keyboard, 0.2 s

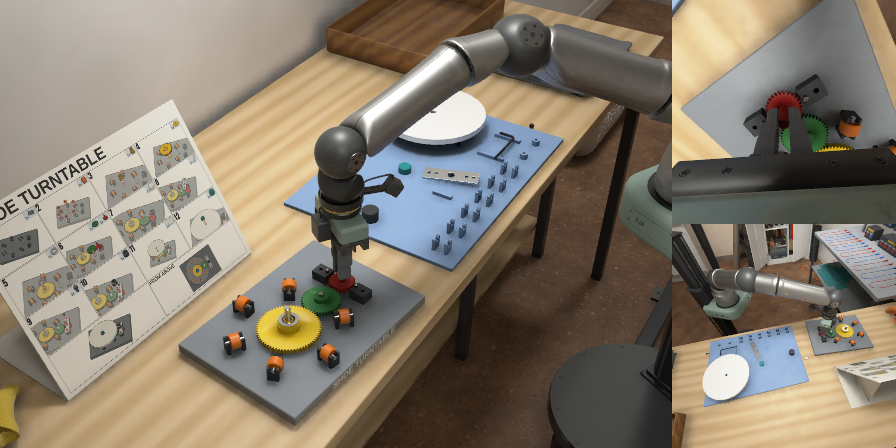R -1 939 1105, 0 100 0, 39 0 -92, 10. Base. Camera 1003, -1 61 79, 100 1 0

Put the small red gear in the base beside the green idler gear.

> f3 x10
